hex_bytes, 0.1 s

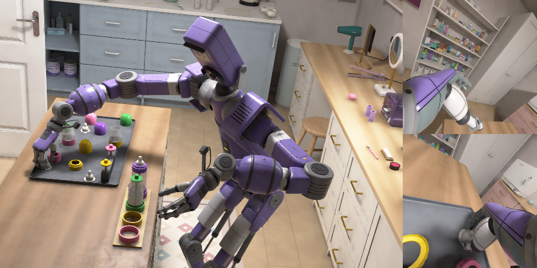R -502 1133 1822, 0 100 0, -56 0 -83, 23, tips 15 27 124, 24 64 125, 6 65 125, -10 40 62. L -23 897 1284, -90 42 -6, -7 0 100, 80, tips 15 1 124, 24 -95 126, 6 -94 126, -10 -40 66. Base. Camera 1155, 5 46 89, 99 -10 0

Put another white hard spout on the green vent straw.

800800800800800800EC38008008008008008008008008008008007EC80080080080080080029A800800800800800800800800800800800800800800800
